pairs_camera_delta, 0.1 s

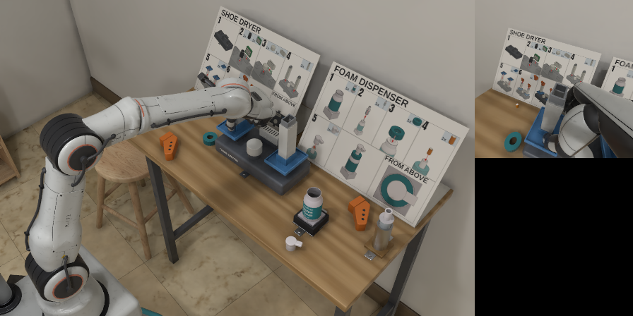R 7 -110 1567, -24 47 85, 70 -52 48, 23, tips 21 35 176, 22 97 178, 9 63 89, -15 60 80, -31 60 72. Base. Camera 1966, -3 -69 -72

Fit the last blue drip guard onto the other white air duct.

position x=-1 y=+5 z=+5 rotation rx=-0.1 ry=+0.0 rz=+0.0 grip=-15 thumb thumb_x=+3 thumb_y=+32 thumb_z=-10 index index_x=+5 index_y=-33 index_z=-11 middle middle_x=+0 middle_y=-1 middle_z=+1 ring ring_x=+0 ring_y=+0 ring_z=+0 little little_x=+1 little_y=+0 little_z=+0 | base forward=+0 left=+0 turn_left=+0.0
